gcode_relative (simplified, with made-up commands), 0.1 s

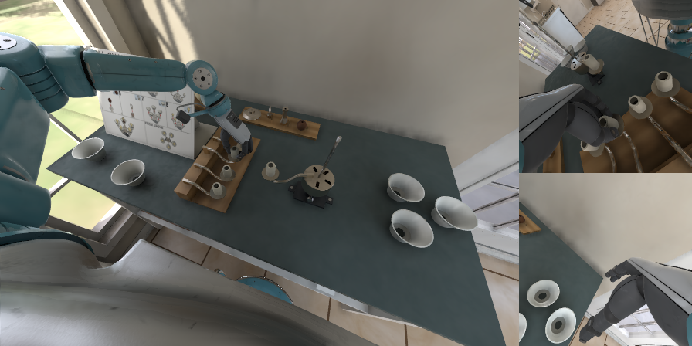R 539 -401 308, 0 0 -100, 100 0 0, 96, tips 15 -12 123, 21 106 124, 4 106 125. L 480 222 96, -1 19 -98, -2 98 19, 18, tips 15 -29 124, 21 -63 125, 4 -63 125. Base. Head 20 56. Camera 170 25 506, 53 20 -83, 35 -94 0

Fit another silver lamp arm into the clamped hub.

T2 G91 G1 X-0.1 Y-1.2 Z11.4 A-0.1 B0.0 C0.2 S2.9
T2 M100 (thumb) 0.8 -1.3 -0.3
